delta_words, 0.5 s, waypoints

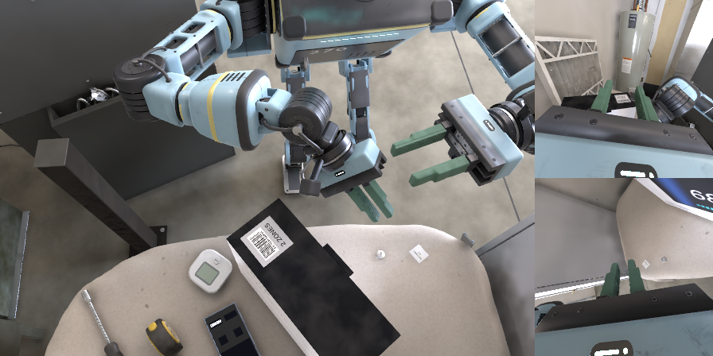R 161 695 249, 60 59 -54, -72 70 -4, 16. L 165 513 251, -94 -1 -35, -35 11 93, 39. Camera 919, -4 91 41, 100 4 0

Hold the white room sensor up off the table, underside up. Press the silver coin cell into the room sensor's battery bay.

R left 30 away 60 tipnear 4 ccw 6 tipleft 4 open 58 L down 6 tipaway 1 ccw 1 tipright 1
